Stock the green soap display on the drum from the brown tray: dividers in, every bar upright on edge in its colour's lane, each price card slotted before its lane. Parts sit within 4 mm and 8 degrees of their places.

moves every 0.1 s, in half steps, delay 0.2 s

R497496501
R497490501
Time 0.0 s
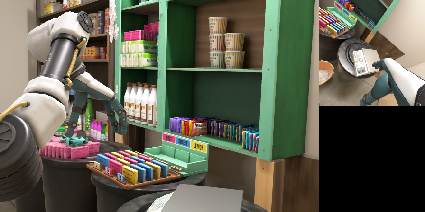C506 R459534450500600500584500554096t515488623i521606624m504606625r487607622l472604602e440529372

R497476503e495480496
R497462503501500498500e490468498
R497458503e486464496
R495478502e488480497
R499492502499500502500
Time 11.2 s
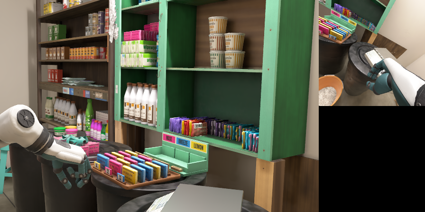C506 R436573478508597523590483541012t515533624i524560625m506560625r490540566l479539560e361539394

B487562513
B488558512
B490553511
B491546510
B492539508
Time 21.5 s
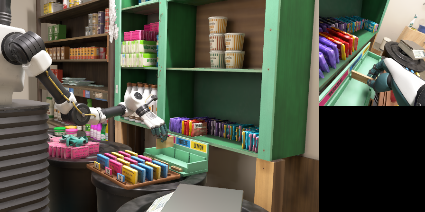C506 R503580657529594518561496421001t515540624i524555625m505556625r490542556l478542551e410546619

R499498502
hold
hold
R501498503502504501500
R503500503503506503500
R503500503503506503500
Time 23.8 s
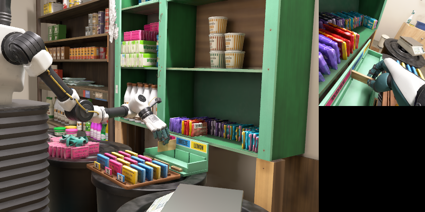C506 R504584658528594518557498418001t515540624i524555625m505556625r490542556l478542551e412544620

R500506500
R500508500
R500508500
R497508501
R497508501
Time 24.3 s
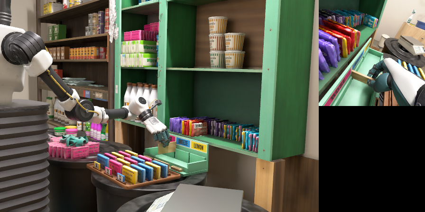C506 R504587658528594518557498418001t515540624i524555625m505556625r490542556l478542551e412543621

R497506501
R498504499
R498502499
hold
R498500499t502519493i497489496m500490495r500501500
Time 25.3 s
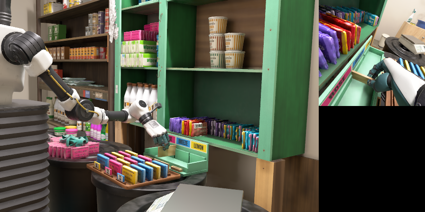C506 R504591658528594518557498418001t514540624i523555625m506556625r490543556l478542551e412543621

R496508498
R496508498
R498508499
R498506499
R498506499
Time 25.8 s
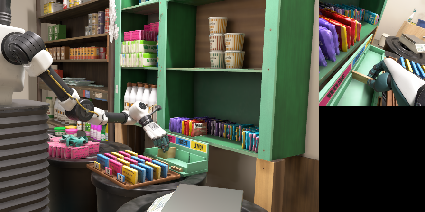C506 R504593658528594518557498418001t514540624i523555625m506556625r490543556l478542551e412543621

R497504501
R497502501
hold
hold
hold
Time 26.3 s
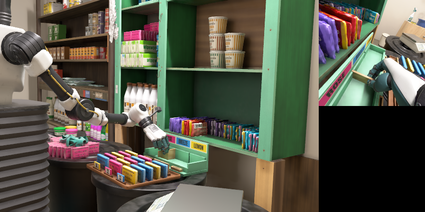C506 R504595658529594518557498418001t514540624i523555625m506556625r490543556l478542551e412543621

hold
Rt501510497i499494498m500495498
Rt499500500i500499500m500499500
R498496499t500498500i500502500m500502500
Rt500496500i500504500m500504500
Ri500504500m500504500
Rm500502500
Rt500498500i500501500r500498504l501498502
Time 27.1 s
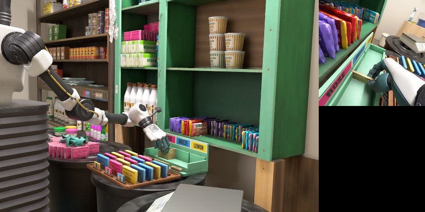C506 R504595658528594518557498418007t514536625i523558625m506559625r490543556l478542551e412543621

Rt501498500r500499503l500499503
Rr500498507l501498506
R498494499r500500504
R498492499r500500504l500500502
R496490498i501500500r500500502l500500502
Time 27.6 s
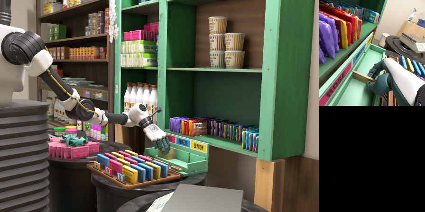C506 R504595658529594518557498418011t515533625i523560625m506560625r490541561l478540556e413543621

R495480497r500500502
R493464497l501499502
R493452497r500499501
R492452494500496500500r500499501
R492464488500490500500l500500501
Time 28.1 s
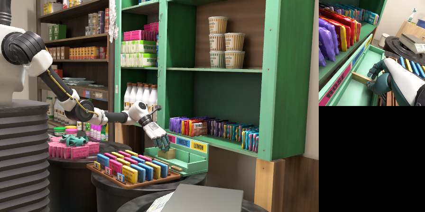C506 R504590658528594518557498418012t515533625i524560625m506560625r490541565l479539559e412544620

R494482480503480499500r500500501
R495492473503472499500
R493498468503464499500
R494498466504460500500
R494500466504460500500
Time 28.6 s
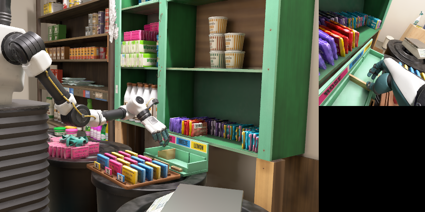C506 R502585653526594523569499428012t515533625i524560625m506560625r490540566l478539560e408551610

R494498466504460500500
R494498466504460500500
R494498464504458500500
R494498464505458498500
R494498466505460498500
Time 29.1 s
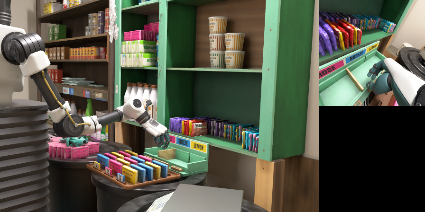C506 R501586645515593534590501456012t515533625i524560625m506560625r490540566l478539560e407557590

R494498466504460500500
R495498467504460500500
R495498467504460500500
R495500467504460500500
R494500466504460500500
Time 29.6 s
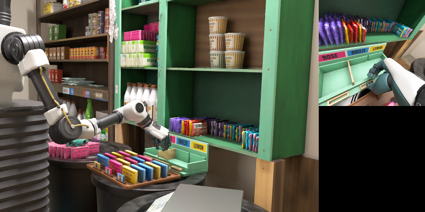C506 R499586637502591541600502491012t515533625i524560625m506560625r490540566l478539560e411555568

R494498466504460500500
R495498467504458500500
R495498467504458500500
R495500469504460500500
R495500469504462502500
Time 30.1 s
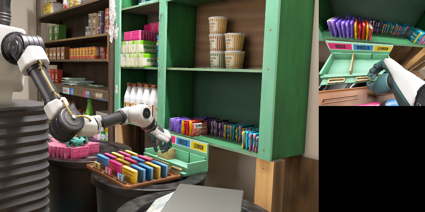C506 R498587629487590542596501527012t515533625i524560625m506560625r490540566l478539560e418544548

R494502471504464502500
R496504476504468500500
R495512482503476499500
R496512489502484501500
R495508496
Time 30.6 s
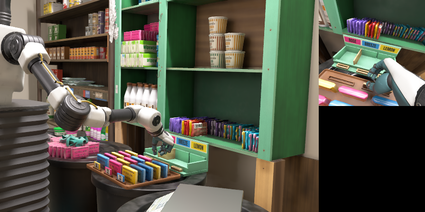C506 R497589621475589539584500555012t515533625i524560625m506560625r490540566l478539560e424535541

hold
hold
hold
R497502501
R497510501
R497520501501500498500
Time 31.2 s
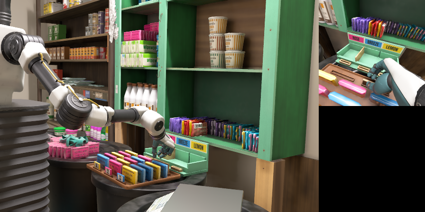C506 R497590620472588538581500559012t515533625i524560625m506560625r490540566l478539560e425535542

R497526501t500506500i500495500m501496500
R497524501
R497516501t500506500i500494500m500496501
Rt500502500i500495500m500495500
R497500501t500503499i499498499m500499500
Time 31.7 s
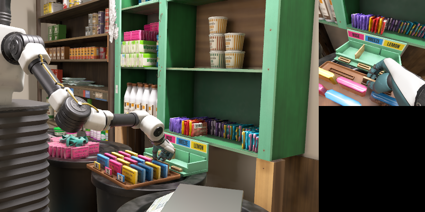C506 R496597621473588538581499559004t515537625i524556626m507557625r490540566l478539560e423538545

R497498501t501512496i498495498m500497498r500500499l501500499
Rt502520492i498493496m499494496r500500497l501500497
R498492499t502524490i497489495m499491494
R498484499t502522491m499490495r500500497l501500497
R498464499r500500497l501501497
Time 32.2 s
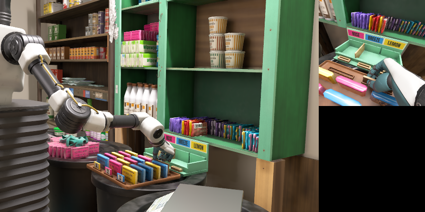C506 R497597621473588538581499559001t515540624i524555626m506556625r490540564l479539558e423539545

R497448501
R497436501r500500497l500500498
R497436501500502500500l500500498
R501444503500508500500r500501497l500500498
R506460507500516500500
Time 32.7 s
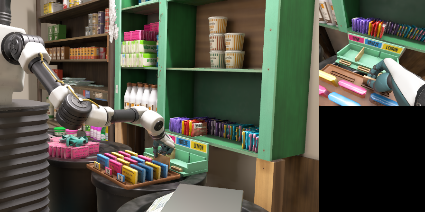C506 R497587621473588538581499559001t515540624i523555625m506556625r490540560l479539554e426532539

R513478510500524500500r500501498l500501498
R516488514501532498500
R519494515501538498500r500501498l500501499
R518494517499540497500
R520494518499542497500
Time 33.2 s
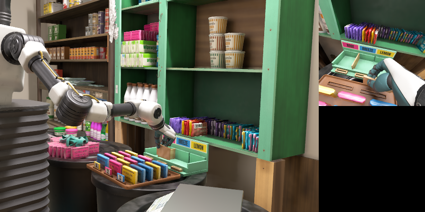C506 R500581623481588543591499542001t515540624i523555625m506556625r490541557l479540551e424534540

R520496518501542498500
R522496519501542498500
R520496518498540499500
R520496518498540499500
R520494518499542497500
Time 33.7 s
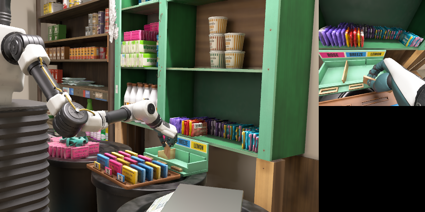C506 R507580628498588547600498507001t515540624i523555625m506556625r490542556l478541551e419546554

R520494518499542497500
R519494520501540498500
R521496521501540498500
R520496518499540497500
R520494518498542499500
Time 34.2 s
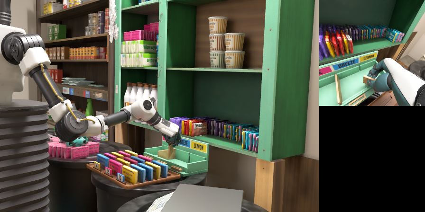C506 R513580632515588544596498472001t515540624i523555625m506556625r490542556l478541551e416553573

R519494520498542499500
R521494521499542497500
R521496521499540497500
R522494519501540498500
R520496518500538500500
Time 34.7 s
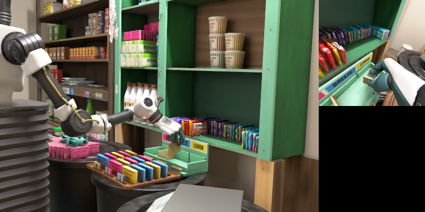C506 R519580637531588535580496440001t515540624i523555625m506556625r490542556l478541551e418551593

R520498518500530500500
R520502518498522499500
R517504515499512497500
R511504509501506498500
hold
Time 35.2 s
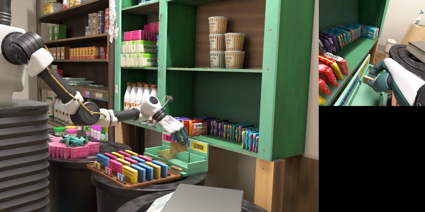C506 R526580641539588525561496421001t515540624i523555625m506556625r490542556l478541551e422543608

R499498502
hold
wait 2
R499498502501502503500
R503500503501504503500
R503500503t502520492m499489494r499501500l500501500
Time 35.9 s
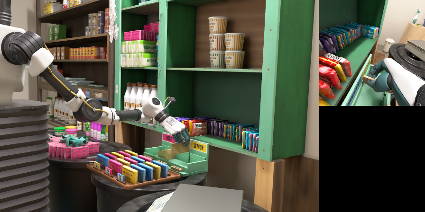C506 R527581642540588525560496420001t515540624i523555625m506556625r490542556l478541551e423542609

R502500501502502501500
hold
hold
hold
hold
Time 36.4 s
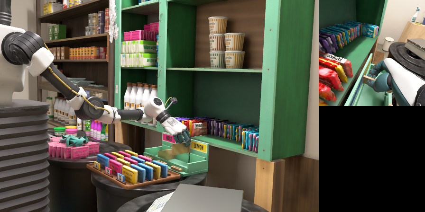C506 R528582643539588526558498419001t515540624i523555625m506555625r490543556l478542551e424540610

hold
R496496498500502500500
R496498498
R498500499
R497500501
R497498501
R497500501
hold
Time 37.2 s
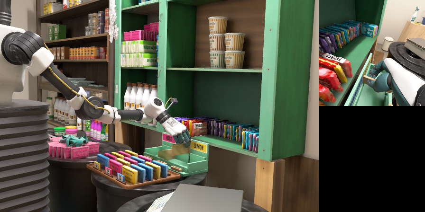C506 R528583643539588525557498418001t515540624i523555625m506555625r490543556l478542551e424540611

R498502499
R496504498
R496506498
R497506501
R499506502
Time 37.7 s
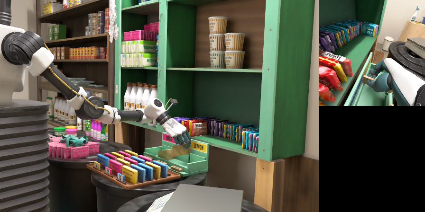C506 R528584643539588525557498418001t515540624i523555625m506555625r490543556l478542551e424540611

R499508502
R498508499t501520492
R498508499
R498506499i499490496
R497506501
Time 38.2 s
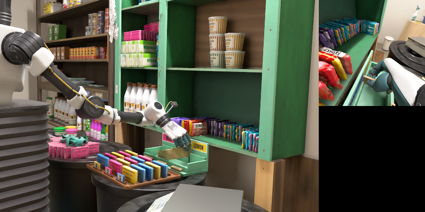C506 R528588643539588525557498418001t514540624i523555625m506555625r490543556l478542551e425539612

R497504501
R498502499
R498498499500500500500
R496498498
R496498498
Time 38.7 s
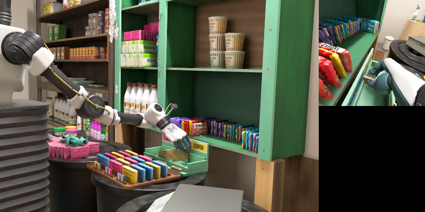C506 R529590643539588525557498418000t514540624i524555625m506555625r490543556l478542551e425539612

R496500498
R498502499
R498504499
R497506501
R498494499
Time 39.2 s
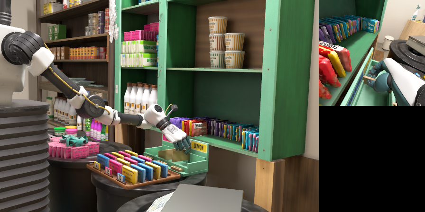C506 R529591643539589525557498418000t514540624i525555625m506555625r490543556l478542551e425539612

R498490499t503521492
hold
hold
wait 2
R496492500
R496488500
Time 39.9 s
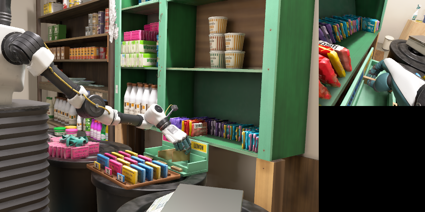C506 R529591643539589525557498418001t515540624i525555625m506555625r490543556l478542551e425539612

hold
R498492499
hold
hold
hold
hold
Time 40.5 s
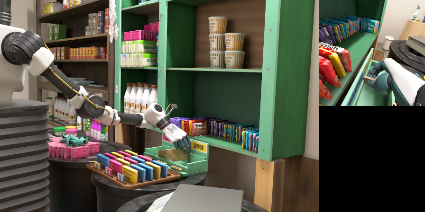C506 R528590643539589525557498418001t515540624i525555625m506555625r490543556l478542551e425539612

R498492499504502500500
R498492499504504500500
R498494499
R497498501
R497500501
R496500498
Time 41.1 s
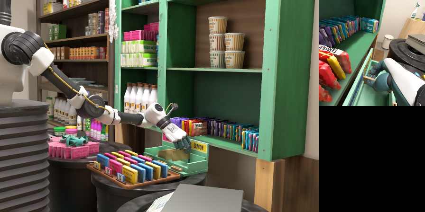C506 R529590643540588526556500417001t515540624i525555625m506555625r490543556l478542551e425539612

R496500498
R498502499
R498502499
R497504501
R496506498
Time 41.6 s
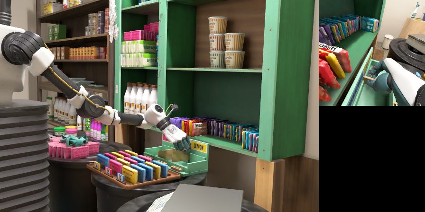C506 R529591643540588526556500417001t515540625i525555625m506555625r490543556l478542551e425539612

R496508498
R496508498
R497508501
R498506499
R498504499
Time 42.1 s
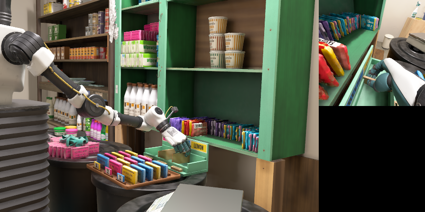C506 R528594643539588526556500417001t515540625i525555625m506555625r490543556l478542551e425538613

R498502499
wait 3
Rt502511496i499495498m499495497
Rt500501500i500499500m500499500
Rt500498500i500502500m500502500
Rt500496500i500504500m500504500
Rt500496500i500505500m500504500
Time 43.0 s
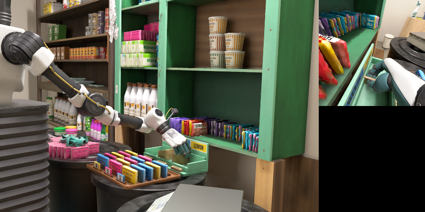C506 R529595643540588526556500417003t514538625i525556625m506556625r490543556l478542551e426537614

Rt500497500i500503500
Rt500498500m500501500r500499502l501498502
Ri499500500r501497504l501498503
R496494498t501499500r500498506l501498506
Rr500499503
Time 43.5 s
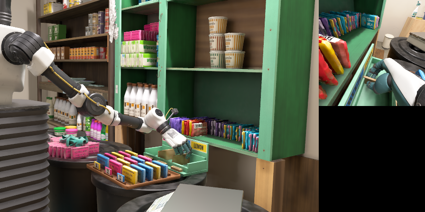C506 R529595643540588526556500417011t514534625i525560625m506560625r490542557l478541552e426537614

R496492498r500500502
R496490498r500500502l500500502
R496478498l500500502
R493464497r500500502
R491452496r500500502
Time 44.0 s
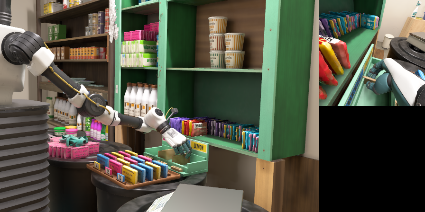C506 R529594643540588526556500417012t515533625i524560625m506560625r490540563l479539558e425538613

R491452496r500500502
R493460497
R495478497
hold
hold
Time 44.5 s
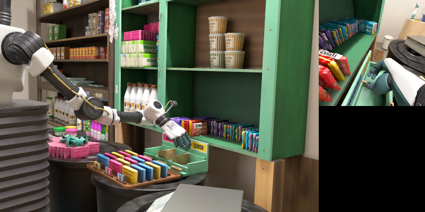C506 R527585642540588526556500417012t515533625i524560625m506560625r490540566l479539559e424541610

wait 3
Rt500499500i500503501
Rt499490502i499514503m499494496
Rt499474502i497529502m499482476
Rt500463499i495536498m500485461
Rt501466496i496531495m501493460
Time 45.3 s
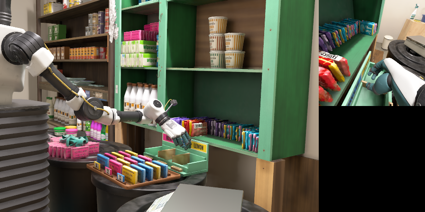C506 R527585642539588526556500417026t514522627i523575628m505551617r490540566l479539559e424541610

Rt501478496i494518496m501500477
Rm500499491
Rm500500495
hold
R494496499500498500500t500512502i500488502
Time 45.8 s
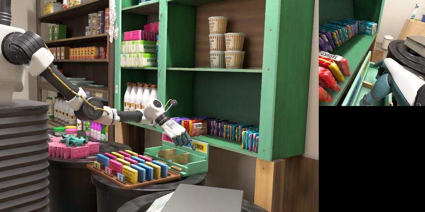C506 R527585642539588526556500417072t515488623i515606624m506543576r490540566l479539559e424541610

R486496498500494500500
R472496494499488497500t500514501i500487501
R454496490495478496500t500510500i500489500
R438498487494470495500t500509500i500489500
R425498485494464495500t500510500i500489500
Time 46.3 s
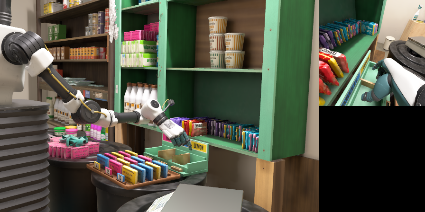C506 R522585641538588528563498422048t515503625i515590626m506544574r490540566l479539559e419547604

R421498486492462494500t500510500i500489500
R419500485492460494500t500509500i500489500
R418500487492460494500t500508500i500488500
R419498485492460494500t500509500i500494500
R419498485492460494500t500502500i500498500
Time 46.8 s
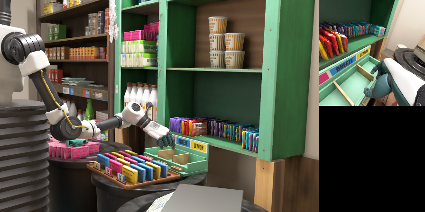C506 R503586638532588534584490447025t515517625i516572626m506544574r490540566l479539559e403559586

R419498485494460495500t500506498i500492498m500500499r500500499
R420498487494460493500t500505500i500498500m500500501r500500501
R420498487493460492500t500507499i500494499m500500499r500500499
R421500486492460494500t501513497i502489497m500500497r500500497l500500498
R419500485492460494500t499500500i500502500m500500501r500500501l500500501
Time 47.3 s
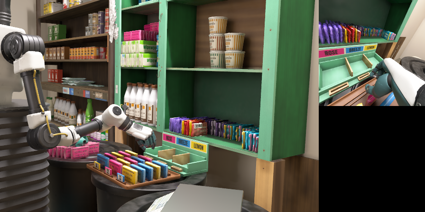C506 R482586634525589538596482480013t515526624i516566625m506544574r490540566l479539559e387563568

R419500485492460494500i499506501m500500502r500500501
R418500487492460494500t499494502m500500502r500500502
R422498488494460495500
R422498488494460495500
R420500487492460494500
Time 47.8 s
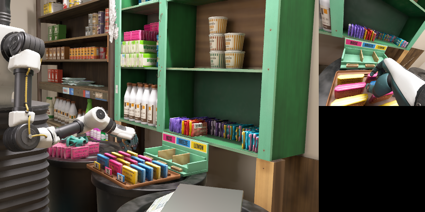C506 R462586630516591538596476515014t515526625i515567625m506544574r490540566l478539560e374560552

R420500487492462494500
R422500488494462495500
R428502489493464497500
R441508490493470497500
R458514496495478497500
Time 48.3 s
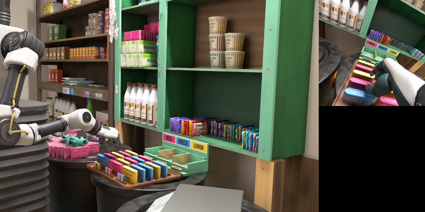C506 R442587627509593536584474548014t515526625i515567625m506544574r490540566l478539560e363553539

R474516499498488499500
R488510501500494500500
hold
hold
hold
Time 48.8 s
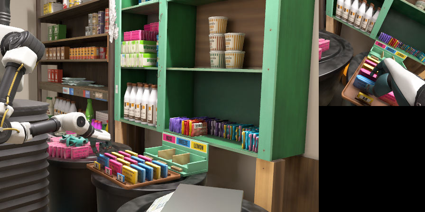C506 R436590626506593535578474557014t515526625i515567625m506544574r490540566l478539560e359551537

hold
hold
R500498504
hold
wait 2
R499504502
